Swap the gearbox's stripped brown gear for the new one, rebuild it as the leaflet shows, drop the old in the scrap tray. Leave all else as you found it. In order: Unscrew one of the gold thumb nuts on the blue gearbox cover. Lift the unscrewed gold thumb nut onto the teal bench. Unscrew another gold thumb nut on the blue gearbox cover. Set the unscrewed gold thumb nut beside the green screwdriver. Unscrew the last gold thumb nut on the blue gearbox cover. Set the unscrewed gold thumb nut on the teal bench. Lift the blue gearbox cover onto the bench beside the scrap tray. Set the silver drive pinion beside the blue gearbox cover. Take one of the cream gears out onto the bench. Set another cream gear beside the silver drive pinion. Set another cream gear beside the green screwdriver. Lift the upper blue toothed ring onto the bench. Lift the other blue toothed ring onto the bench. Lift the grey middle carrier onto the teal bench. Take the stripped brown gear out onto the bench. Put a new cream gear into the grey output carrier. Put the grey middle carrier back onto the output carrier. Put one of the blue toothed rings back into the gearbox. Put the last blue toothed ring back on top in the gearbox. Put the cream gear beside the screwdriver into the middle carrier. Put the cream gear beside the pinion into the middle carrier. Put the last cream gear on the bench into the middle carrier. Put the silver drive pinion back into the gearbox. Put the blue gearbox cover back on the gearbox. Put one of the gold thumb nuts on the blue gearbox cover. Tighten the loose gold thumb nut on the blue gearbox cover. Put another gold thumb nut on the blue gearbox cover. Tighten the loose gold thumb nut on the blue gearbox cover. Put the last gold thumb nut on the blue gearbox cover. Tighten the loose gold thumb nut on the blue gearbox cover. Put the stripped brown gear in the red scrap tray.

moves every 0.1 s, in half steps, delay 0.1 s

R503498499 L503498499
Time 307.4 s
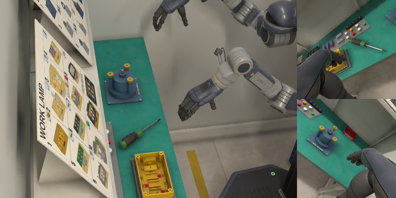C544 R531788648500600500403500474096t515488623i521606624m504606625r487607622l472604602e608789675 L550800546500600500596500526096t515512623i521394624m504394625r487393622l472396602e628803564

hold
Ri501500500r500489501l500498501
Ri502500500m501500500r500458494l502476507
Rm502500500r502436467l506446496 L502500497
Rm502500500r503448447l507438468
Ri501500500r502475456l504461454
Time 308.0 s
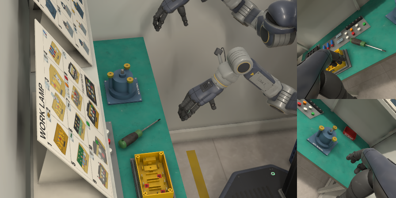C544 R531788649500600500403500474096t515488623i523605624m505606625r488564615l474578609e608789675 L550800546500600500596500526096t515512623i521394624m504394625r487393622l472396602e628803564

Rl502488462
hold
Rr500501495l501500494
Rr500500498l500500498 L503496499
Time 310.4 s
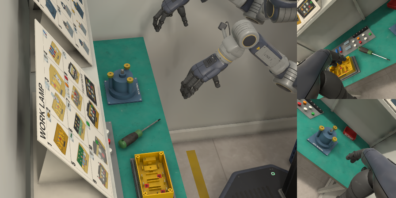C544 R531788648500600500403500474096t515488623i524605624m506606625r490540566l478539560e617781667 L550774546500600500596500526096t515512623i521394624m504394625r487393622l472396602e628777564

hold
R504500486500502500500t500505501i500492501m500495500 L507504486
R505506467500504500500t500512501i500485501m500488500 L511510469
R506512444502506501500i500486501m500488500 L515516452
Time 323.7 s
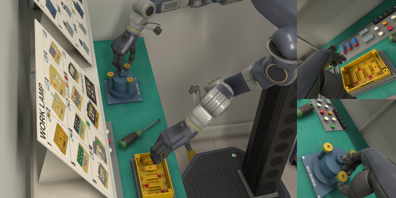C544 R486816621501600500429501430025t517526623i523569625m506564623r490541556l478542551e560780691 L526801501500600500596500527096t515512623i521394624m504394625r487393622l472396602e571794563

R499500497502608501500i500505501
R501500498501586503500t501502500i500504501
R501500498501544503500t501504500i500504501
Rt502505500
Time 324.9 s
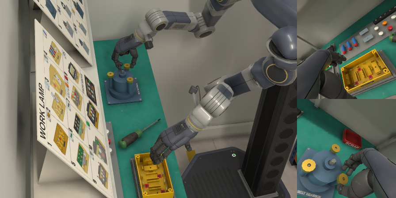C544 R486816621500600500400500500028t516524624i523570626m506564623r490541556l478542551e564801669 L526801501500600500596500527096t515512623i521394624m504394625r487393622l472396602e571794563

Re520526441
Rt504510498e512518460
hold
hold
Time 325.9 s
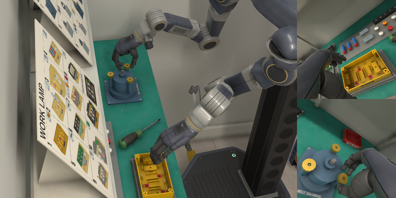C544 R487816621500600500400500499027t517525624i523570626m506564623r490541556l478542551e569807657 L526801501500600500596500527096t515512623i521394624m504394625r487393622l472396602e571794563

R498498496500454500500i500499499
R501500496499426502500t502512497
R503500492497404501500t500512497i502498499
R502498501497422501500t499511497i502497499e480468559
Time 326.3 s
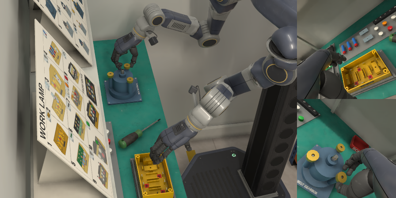C544 R486816622500600501405500467027t521526624i521572626m506564623r490541556l478542551e569805661 L526801501500600500596500526096t515512623i521394624m504394625r487393622l472396602e571794563

R503498514496462499500t498508498i504495499
R516496506498488499500t498502500
R526496486t498493502i502497500
R530498472t498490503i500500501m500503501r500500502l500499501
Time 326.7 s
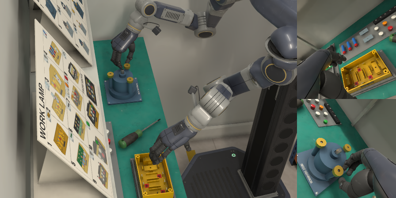C544 R486816625500600500422500437015t519536621i524569625m506564623r490541556l478542551e568801669 L526801501500600500596500527096t515512623i521394624m504394625r487393622l472396602e571794563

R533500469
R536500478t499495501r500500501
R542502487
R536502507m501492498
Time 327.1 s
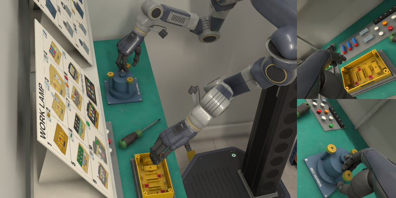C544 R492816620499600500422499437030t517527624i524569626m506574626r490541558l478541552e572804664 L526801501500600500596500527096t515512623i521394624m504394625r487393622l472396602e571794563

R523502527i500501500m500488497
R504502541m499486496
R485502548m498484496
R472500553m497484495e485484538
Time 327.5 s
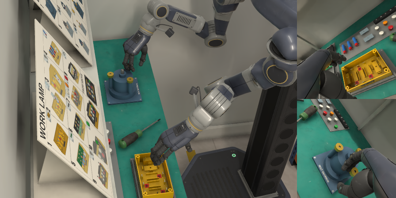C544 R497816621500600499424499435031t517526624i524570626m509574626r490541558l478541552e577806661 L527801500500600500596500527096t515512623i521394624m504394625r487393622l472396602e571794563

R460502560m495483495
R450502561m492481494
R438502557m490480493
R494504508498500499500t500499500m490478492r500500501l501500501 B500500500
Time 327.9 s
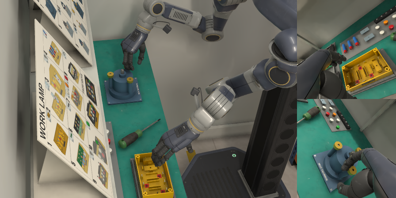C544 R496816622502600498427500431031t517526624i524569626m514575626r490541558l478541552e573803667 L527801499499600501596500527096t515512623i521394624m504394625r487393622l472396602e571794563

R511508505t499499500m489470490r500499504l500500503
Rt499498500i497492499m499470490l500499503
Ri498494499m502471490
Rt499499500m504473490r500500502l501498503
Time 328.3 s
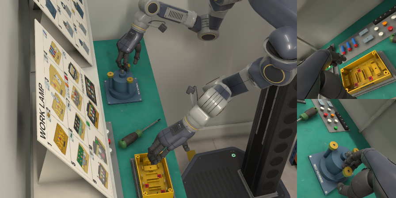C544 R492816623502600496429498430035t517525624i525574626m502576626r490541560l478541554e572803667 L524802501500600500596500526096t515512623i521394624m504394625r487393622l472396602e571794563

R517502504502500497500i498488498m506473490r500500502l501499503
R511504505i498486498r500500502l501499503
R506502506i498484497m505472489r500500502
R506496506i498483497m504472489r500500502l500500502
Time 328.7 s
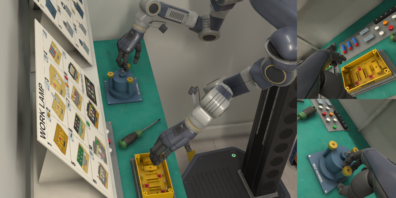C544 R491816623501600496428498431036t516524624i525577626m501573626r490540563l479539558e572803667 L526801500500600500596500527096t515512623i521394624m504394625r487393622l472396602e571794563

R509486504i497482496r500500502
R514478500i497479496m502484492
R512472503i497477495m502501501e484486521
R502478508i497479495m502518509
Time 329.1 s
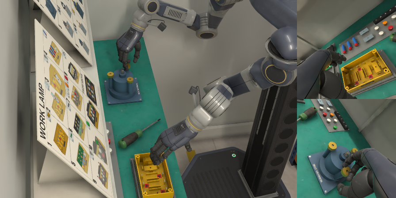C544 R491815623503600497428500430023t515524624i524577626m505548616r490540566l478539559e569801669 L526801501500600500596500527096t515512623i521394624m504394625r487393622l472396602e571794563

Rm501522509
Ri501507502m500517506
R501498498i502513504
Ri502513504m500503501
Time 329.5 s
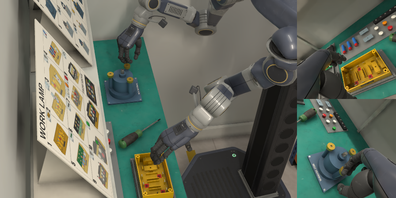C544 R492811624503600497428500431023t515524624i522557622m506567624r490540566l478539560e568800671 L526801501500600500596500527096t515512623i521394624m504394625r487393622l472396602e571794562

hold
hold
hold
R493498493502504501500
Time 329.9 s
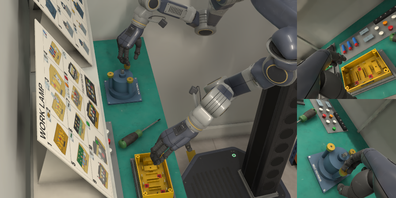C544 R492811624503600497428500431031t515524624i524570626m506569625r490540566l478539560e568800671 L526801501500600500596500527096t515512623i521394624m504394625r487393622l472396602e571794562

R483498486503510502500
R478496486505512503500
R480496487504510505500
R489496491502506504500
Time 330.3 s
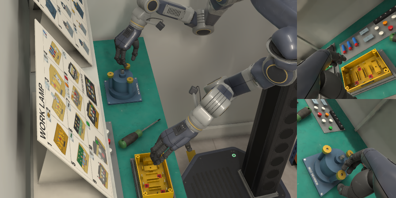C544 R489811622502600499424501435031t515524624i524570626m506569625r490540566l478539560e564799671 L526801501500600500596500527096t515512623i521394624m504394625r487393622l472396602e571794562

hold
hold
hold
R503518499
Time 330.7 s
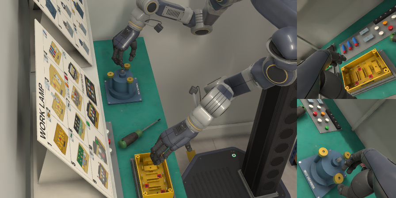C544 R487811621500600500422500437031t515524624i524570626m506569625r490540566l478539560e563799671 L526801501500600500596500527096t515512623i521394624m504394625r487393622l472396602e571794562

R503534499
R503526499
hold
hold
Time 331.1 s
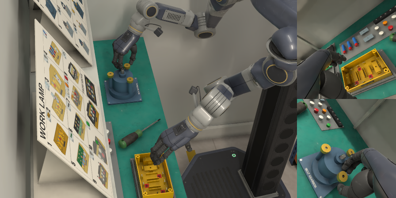C544 R487816621500600500422500437031t515524624i524570626m506569625r490540566l478539560e566801668 L526801501500600500596500527096t515512623i521394624m504394625r487393622l472396602e571794562

hold
R501498498500504500500
R501498498500510500500
R501498498500518500500
R504500498502528501500
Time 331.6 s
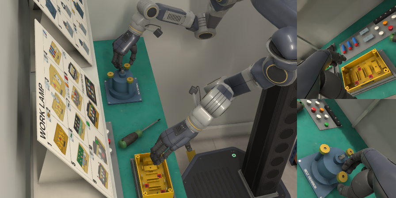C544 R487816621500600500420500440031t515524624i524570626m506569625r490540566l478539560e567802668 L526801501500600500596500527096t515512623i521394624m504394625r487393622l472396602e571794562

R504500498502558501500
R501500498500588500500e509522451
R501500498500604500500
R500500500503608499500
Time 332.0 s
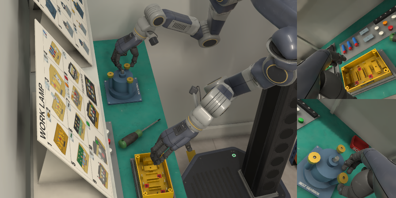C544 R487816621500600500401500487031t515524624i524569626m506569625r490540566l478539560e569806660 L526801501500600500596500527096t515512623i521394624m504394625r487393622l472396602e571794562

R500502500503610499500e430490480
R500500500502604501500
R500498500501566503500t500501501
R500496500502524501500
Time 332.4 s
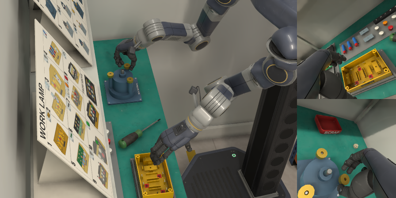C544 R487816621500600500419500559032t515523624i524570626m506569625r490540566l478539560e558805653 L526801501500600500596500527096t515512623i521394624m504394625r487393622l472396602e571794562

Rt500502501
Rt500503500
hold
Rt500504499
R502500501
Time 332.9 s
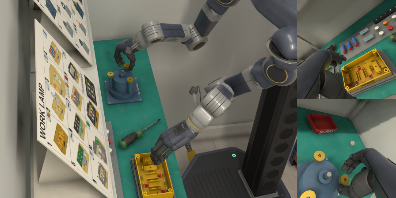C544 R487816621500600500422500563032t515523625i524570626m506570625r490540566l478539560e555804652 L526801500500600500596500527096t515512623i521394624m504394625r487393622l472396602e571794562

R502502501t501504499
Rt501504499
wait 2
Rt500502500i500493500m500495500
R499500502500498500500
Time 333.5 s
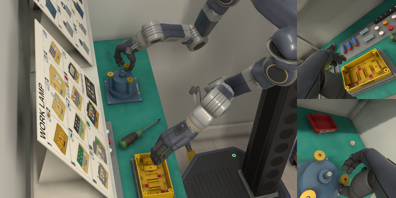C544 R487816621500600500422500563031t515523625i524570626m506570625r490540566l478539560e555804652 L526801500500600500596500527096t515512623i521394624m504394625r487393622l472396602e571794562

R499500502500494500500t500501500m500495500
R500500500500486500500t501507499i500497499m500499499
R502500501500458500500t502523494i499492497m500493497r500500498l501501498e533508515
R502500501500428500500t504538486i498485494m499486493r500500497
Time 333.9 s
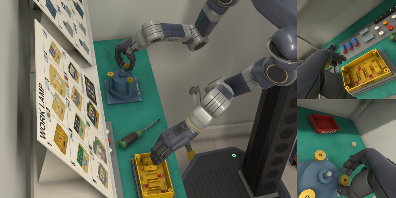C544 R486816621500600500420500560027t515522625i524563626m506564625r490540566l478539560e556804653 L526801500500600500596500527096t515512623i521394624m504394625r487393622l472396602e571794562

R501498503499408502500t505547477i497481491m499481490r500500497l501501497
R498498503499394502500t502541480i498485493m499488494r500500497e554502527
R497498501499388502500t496537483i498483493m500492497r500500497l500500498
R497498498497388501500t490533486i499485495m500497500r500500497l500500498
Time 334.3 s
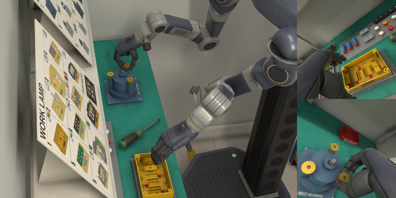C544 R487816621501600500400501509013t524529624i522559624m505555621r490540563l479540557e568806657 L527801500500600500596500527096t515512623i521394624m504394625r487393622l472396602e571794562

R499500494497386501500t483528489i500488496m501504503r500500497l500500498
R501500498499388502500t482522492i499491497m501507504l500501498
R501500503499388502500t484515495i499494498m501507503r500501497l500501498
R497500505500388500500t490510497i499495499l500501498e420434555
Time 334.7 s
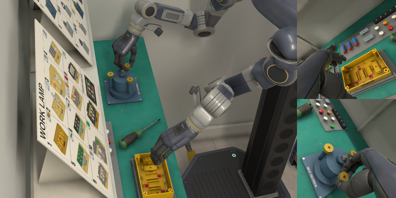C544 R487816620500600500427501432013t523530624i524560625m505555622r490540560l479540554e564799671 L526801500500600500596500527096t515512623i521394624m504394625r487393622l472396602e571794562

R494502506500390500500t495505498i499496499m501501501r500501498l500501498
R495502504498390499500t498503499m501501501r500501499
R499502502498388499500t502500500m501503501
R503502502500396500500t504502500i498490498m500502501r499502499e410440484
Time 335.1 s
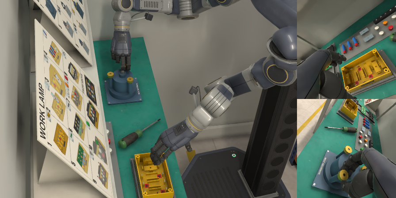C544 R486816621500600500511500401014t511534622i524566626m506559624r490541557l478541552e546786678 L526801500500600500596500527096t515512623i521394624m504394625r487393622l472396602e571794562

R505502503502434501500t505510498i498488497m500498499
Rt504512496i498487496m499494497
R503502507503494499500t502512496
Rt502509497m500495498
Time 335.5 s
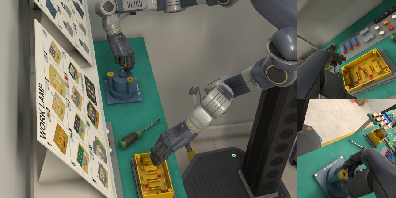C544 R486816620499600499557499418014t514534623i524566626m506561624r490543556l478542551e534778676 L526801500500600500596500527096t515512623i521394624m504394625r487393622l472396602e571794562

Rt502509497
Rt502508497i499489497m500496498
R503500507500504500500t501503499i500496499m500499499
R504500508500514500500t500499500i500501500m500501500
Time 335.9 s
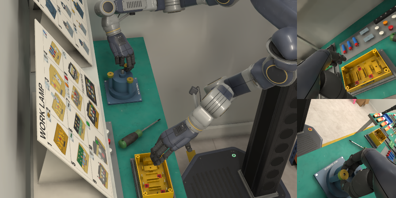C544 R486816620500600499558500418014t513535623i524566626m506561624r489543556l478542551e533777676 L526801500500600500596500527096t515512623i521394624m504394625r487393622l472396602e571794562

R504500505503542499500t500498500i500502500m500502500
R504502505503574499500t501496501i499503500m500502500
R503502502500596500500t501496501i499503500m500502500e581550515
R498500499500606500500t500497500i498504500
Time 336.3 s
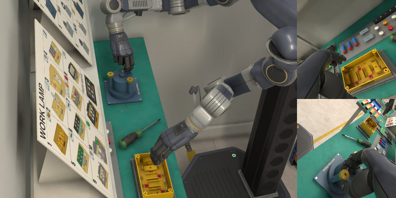C544 R487816621500600500530500405019t512533623i525569626m506565624r489543556l478542551e541783678 L526801501500600500596500527096t515512623i521394624m504394625r487393622l472396602e571794563

R492502497501612503500i498505500m499498499
R492506497503614499500i500501500
R498502496501614498500m499500499
R501502498502612501500m499500500
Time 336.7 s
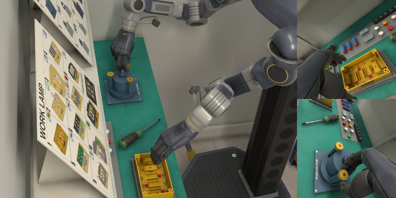C544 R487816621500600500452500412023t513530623i523570625m506565624r489543556l478542551e560795676 L526801501500600500596500527096t515512623i521394624m504394625r487393622l472396602e571794562

R504502498502612501500
R502502497502612501500t502501500i500503501
R499502497502612501500e490520446
R501502496501612498500t504502500i499503501m501500500
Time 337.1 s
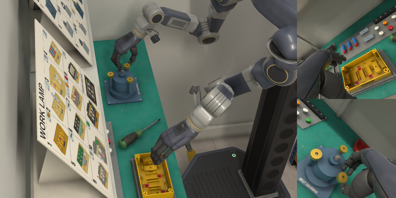C544 R487816621500600500406500466024t511529623i524570625m505565624r489543556l478542551e569805661 L527801501500600500596500527096t515512623i521394624m504394625r487393622l472396602e571794562

R501502496501612498500t505504500
R501500496502604501500i500500499
R499498494502566504500t507506499i500499499
R498498496t507508499
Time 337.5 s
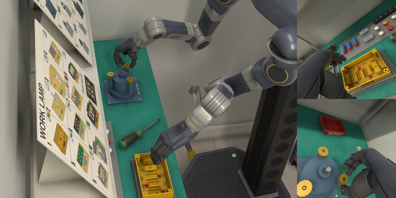C544 R487816621501600499411501546029t509526623i523573626m506565624r489543556l478542551e557805654 L526801501500600500596500527096t515512623i521394624m504394625r487393622l472396602e571794562

R497498501502506501500t507509498
R499500502t506510498e491494506
R499500502t506511498
Rt505512497
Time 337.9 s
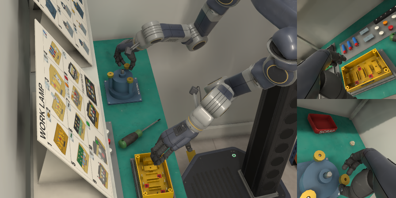C544 R487816621500600500422500563029t512525624i523572626m506565624r489543556l478542551e554804653 L527801500500600500596500527096t515512623i521394624m504394625r487393622l472396602e571794562

R497498501500500500500t504502500i501496500m501499501r501497510l501497508
Rt502499501i501495500m501498502
R498500503500498500500i500495500r500498508
R499500502500494500500t501500500i500494500m500498500l500500502
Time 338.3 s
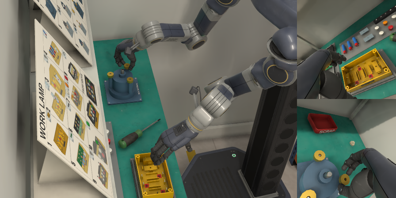C544 R487816621500600500422500563028t515524624i524569626m507565625r490540564l479539557e554804653 L526801500500600500596500527096t515512623i521394624m504394625r487393622l472396602e571794562

R503500499500486500500t500506499i499498499m499498499
R503500499500458500500t501522494i499492497m499491496r500501498l500501499
R502500501500428500500t503537486i498485494m499484492r500500497l501500497
R501498503499408502500t505546477i497480492m499481489r500500497l501501497e567510523
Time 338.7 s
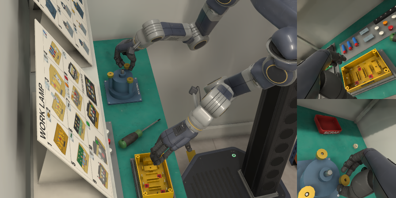C544 R486816621501600500416500555025t516523624i523564625m506562625r490540566l479539559e558805655 L526801500500600500596500527096t515512623i521394624m504394625r487393622l472396602e571794562

R498496503499396502500i498485494m499484492r500500497
R497496505499390502500t499542478i498484493m499484491r500500497l501500498
R497496505499388502500t497540480m500485492l500500498e501470568
R497498505499390502500t493535484i499486495m501488494r500500497l500500498
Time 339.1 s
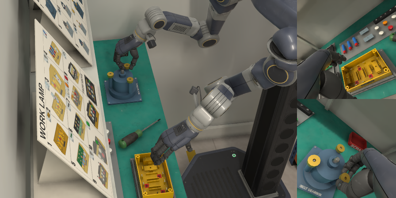C544 R487816620501600500403501477012t524530623i522559623m504555622r490540562l479540556e568805661 L527801500500600500596500527096t515512623i521394624m504394625r487393622l472396602e571794562

R498498506499390502500t490530488i500490497m498491496l500500498
R500498507499388502500t488523492i501494499m498494498r500501497l500501498
R497498508499390502500t486515495i501496499m499497499l500501498
R494498508498390499500t487509497i500498499m500497499r500501498l500501498
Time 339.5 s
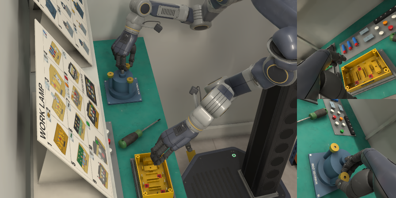C544 R487816620500600501452501412014t523531623i523561624m507558624r490540559l479540553e560795676 L527801500500600500596500527096t515512623i521394624m504394625r487393622l472396602e571794562

R494500508500390500500t490505499i500499500m500498499r500501498
R498502503500388500500t494502499i499497499l500501499e400434496
R502500504500394500500t502503499i498490497m499496498r500502499
R504500505501434498500t505508498i498490498m499496498
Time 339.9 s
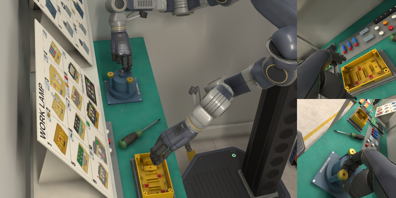C544 R486816620500600499531500405013t511534622i524567626m507559624r490542556l478541551e540781679 L526801500500600500596500527096t515512623i521394624m504394625r487393622l472396602e571794562

R503500507503476499500t505511497i498488497m499493497
Rt505517494i498485496m500492496
Rt504515494
Rt503510497i499489497m500495498
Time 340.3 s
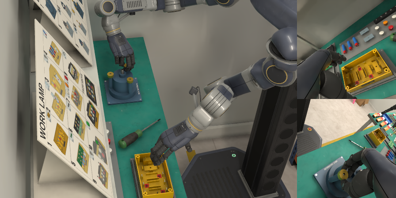C544 R486816620500600499557500418011t512536622i523567626m506558624r490543556l478542551e533777676 L526801500500600500596500527096t515512623i521394624m504394625r487393622l472396602e571794562

R504500508503504499500t501503499i500496499m500498499
R504500508503512499500t500498500i500501500m500501500
R504500508500542500500t500497500i500502500m500502500
R504502505500574500500t501496501i500503500m500503500e563536520
